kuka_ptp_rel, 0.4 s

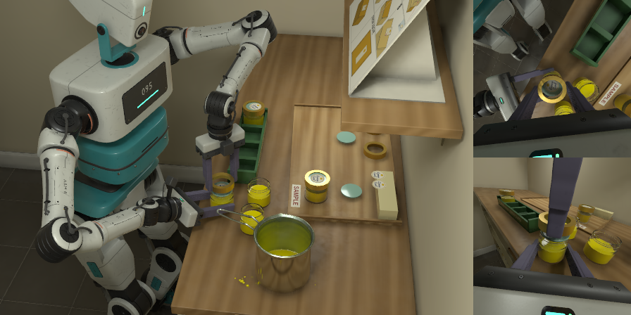R joints 62 54 -111 127 -42 -19 -82, 366 12 22, 40 85 -34, 90 -43 0, 65. L joints 111 15 -107 108 107 -73 58, 366 12 96, 0 0 -100, 50 87 0, 70. Torso joints 367. Base. Camera 1087 -1220 1290, -38 69 -61, 88 47 -1

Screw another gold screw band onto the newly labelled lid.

R: GRIP(54.3)
L: PTP_REL {A1 -0.74, A2 -0.24, A3 -0.57, A4 -0.12, A5 -0.87, A6 0.59, A7 0.17}
L: GRIP(59.7)
